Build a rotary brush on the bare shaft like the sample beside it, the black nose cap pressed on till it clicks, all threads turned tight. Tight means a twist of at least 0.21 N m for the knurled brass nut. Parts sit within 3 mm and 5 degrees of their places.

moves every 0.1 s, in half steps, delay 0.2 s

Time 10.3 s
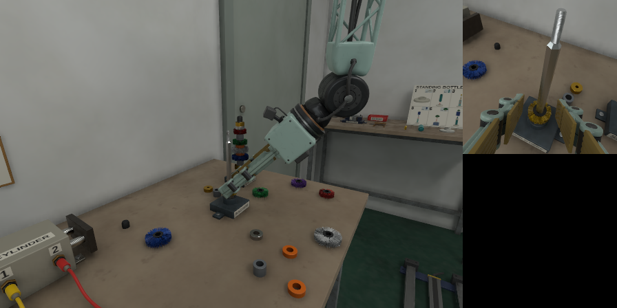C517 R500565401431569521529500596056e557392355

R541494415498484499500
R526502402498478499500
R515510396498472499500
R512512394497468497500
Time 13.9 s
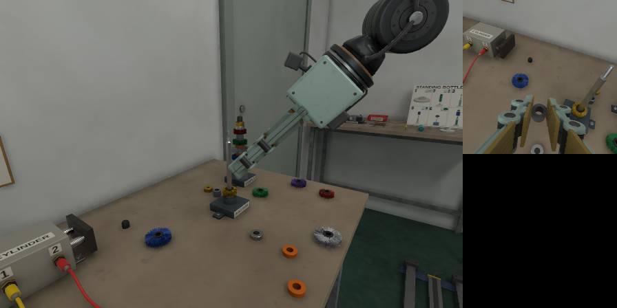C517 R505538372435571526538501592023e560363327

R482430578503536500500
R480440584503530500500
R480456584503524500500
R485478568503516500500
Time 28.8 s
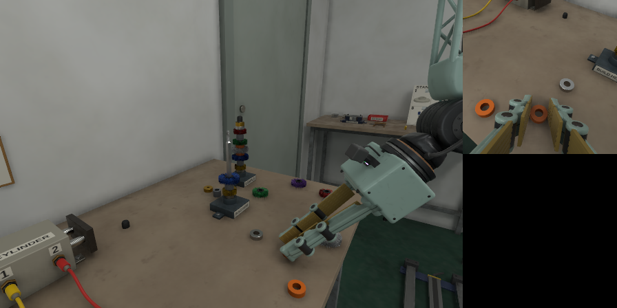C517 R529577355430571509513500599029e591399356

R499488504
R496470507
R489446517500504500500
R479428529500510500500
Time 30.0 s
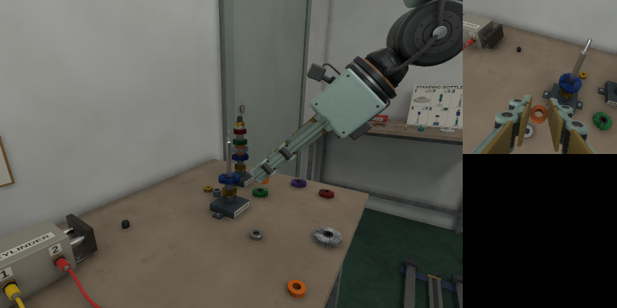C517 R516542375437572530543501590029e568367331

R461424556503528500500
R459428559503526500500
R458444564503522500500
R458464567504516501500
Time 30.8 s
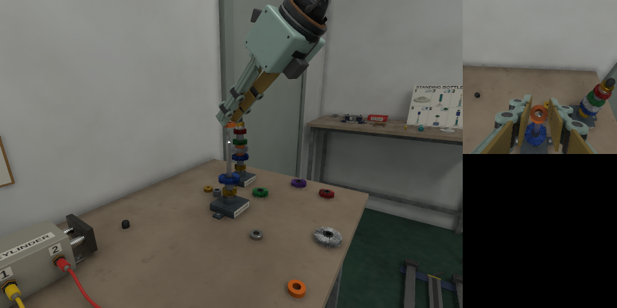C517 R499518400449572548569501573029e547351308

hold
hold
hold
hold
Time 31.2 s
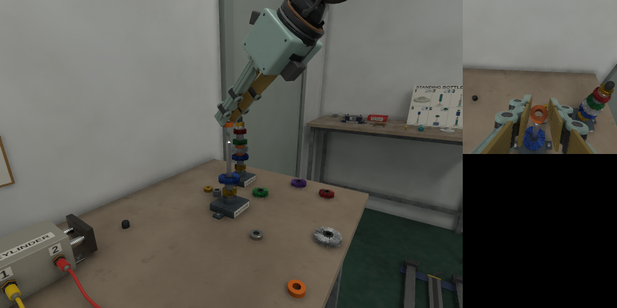C517 R498519401448570549569500572029e546352310

R500510500
R499520502500502500500
R499528502
R498532499
R500532500
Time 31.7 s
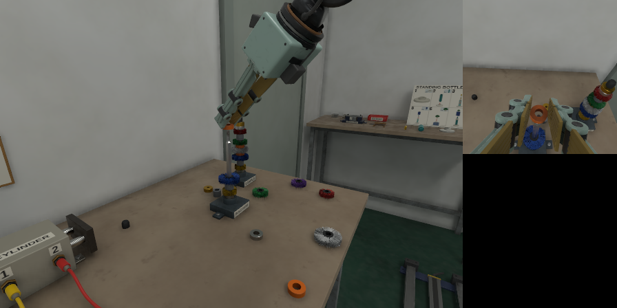C517 R498521401449571549569500572029e546353312

R500532500
R501536498
R502542501
R500562500
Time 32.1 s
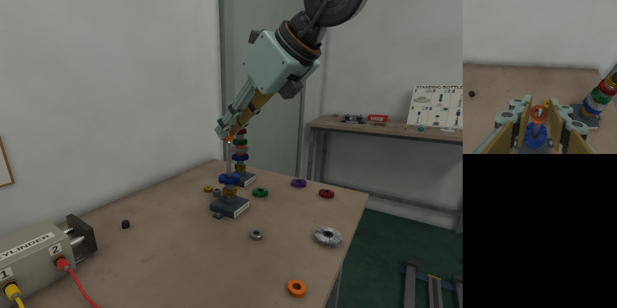C517 R498528401449571549569500572029e545358319

R498578499
R500580500
R500570500
R501548498
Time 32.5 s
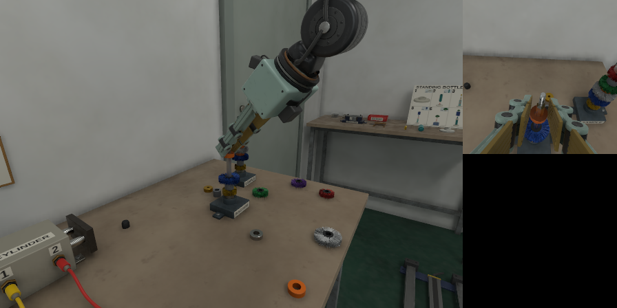C517 R498541401449571549569500572029e544367331

R498526499
R500508497
hold
hold
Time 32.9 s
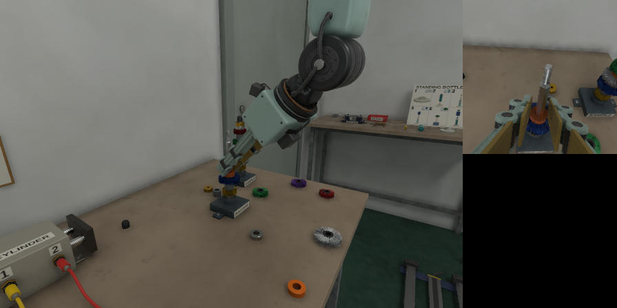C517 R498552401449570549569500572028e543376341

R500500500498498499517
hold
hold
hold
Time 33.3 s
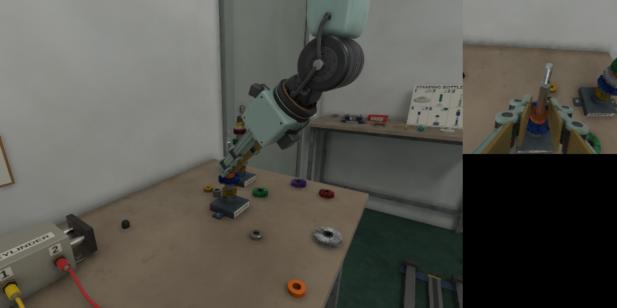C517 R498552401449571549569500572028e543376341

hold
hold
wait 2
R512498489500500500528
R527496476
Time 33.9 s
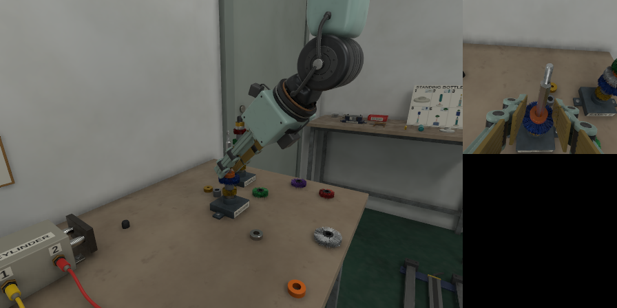C517 R498552401449571549569500572046e543376341

R551496459502496501500
R572504447500494500500
R584514442499490502500
R587526442499486502500
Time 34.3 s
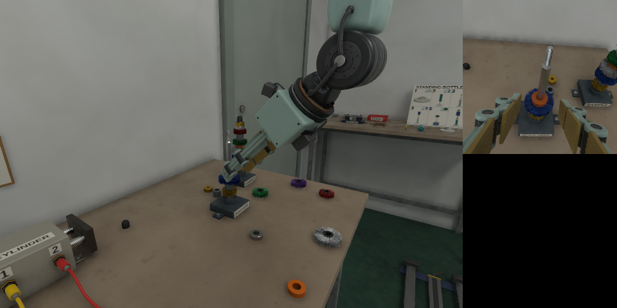C517 R506552394448571548568499573072e548375340

R593534444499486502500
R591534446497486500500
R591534446498486499500
R590534444498486499500
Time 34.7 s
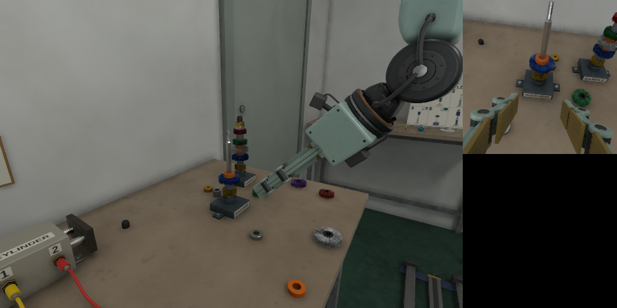C517 R523556383444570545562499578074e570379343

R588532443497488500500
R582530448496490499500
R562524463
R539516478
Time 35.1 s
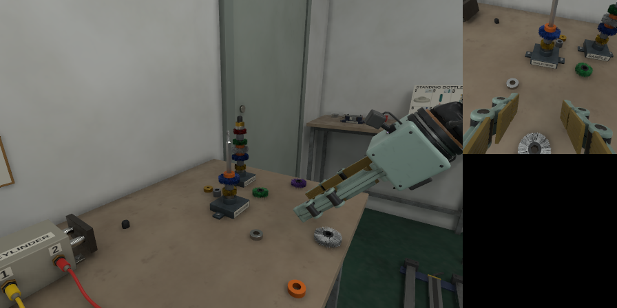C517 R545564370440570539554499584074e596386344

R517508488
hold
hold
hold
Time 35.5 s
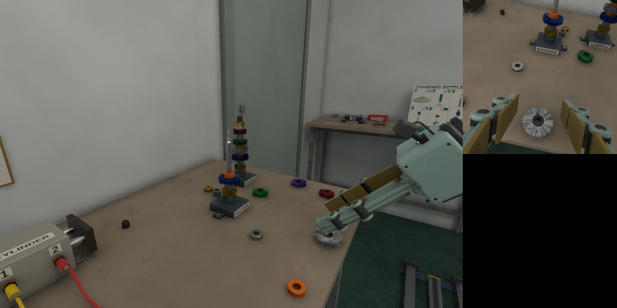C517 R552567365439570537553500585074e608390342

R502518501500504500500
R502536501500508500500
R502544501
R500536500501502498460
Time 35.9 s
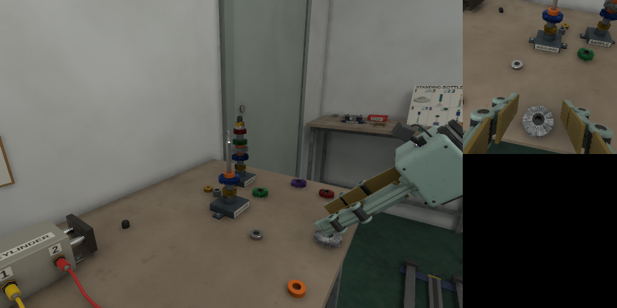C517 R552570365440571538554500584074e607391343

R502524501501500498460
R500512500500500500460
R501504498500500500460
R500502500498500499490
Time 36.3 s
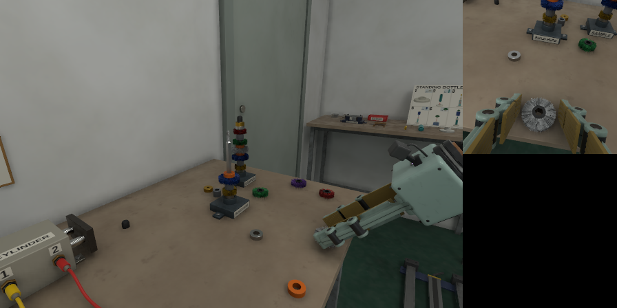C517 R553577365441570539555500583058e610400349

R500502500498500499490
R500502500500500500490
hold
hold
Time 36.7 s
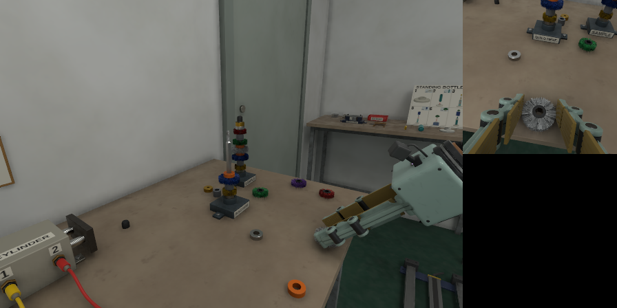C517 R553577365441571539555500583056e610400349

hold
hold
R497488500
R493472505
R483450517
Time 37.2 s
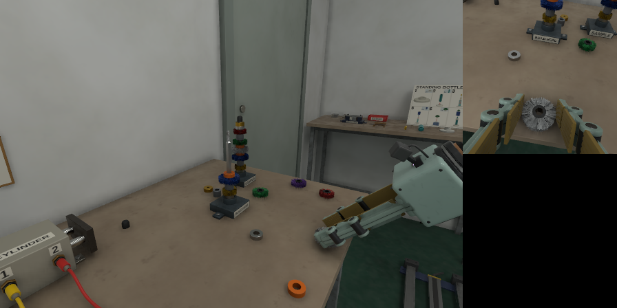C517 R553576365441570540556500583056e611401349

R473434530498502499500
R460426539500504500500
R455426546503508500500
R451428550502512501500
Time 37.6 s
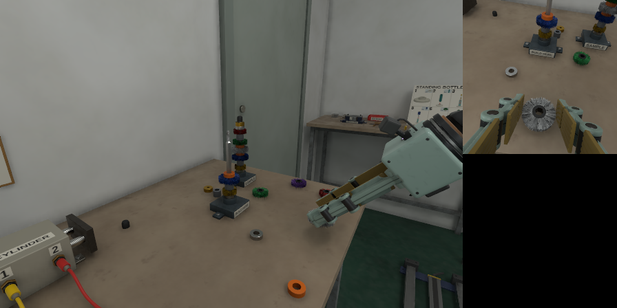C517 R548564370442571539556501583056e602389343

R447430549502516501500
R445432548504518501500
R445432548504518501500
R443430544503518503500
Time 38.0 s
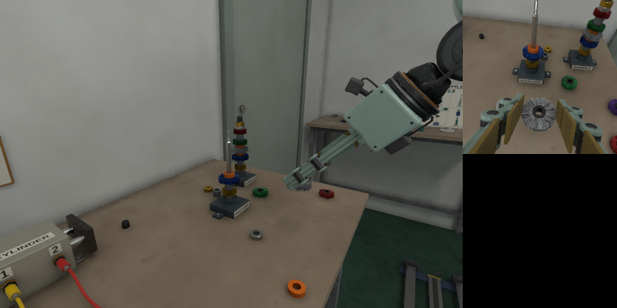C517 R538551379445572543563501578056e582372334

R440428539503518503500
R439428530503518500500
R437426526503518500500
R433430528502516501500
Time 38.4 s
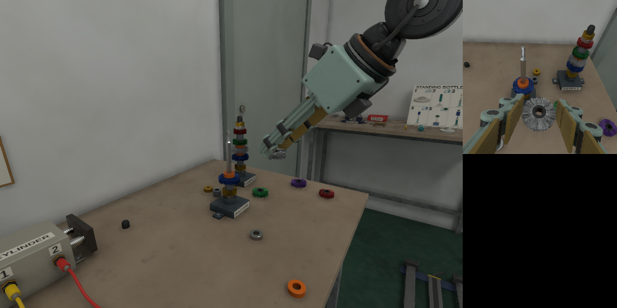C517 R524533390453571552574500567056e564359321

R431440531502514501500
R426462533502512501500
R425482532503508503500
R444498524
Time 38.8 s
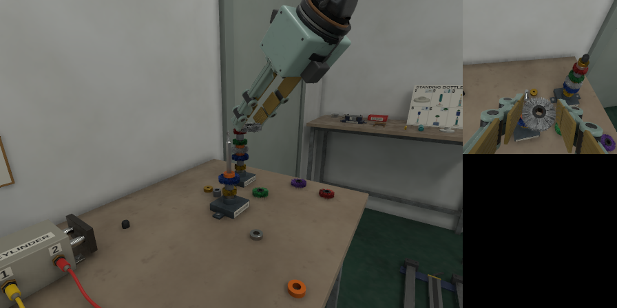C517 R509519396460572557582500558056e549349306

R466504513
R485504506502500501500
hold
hold
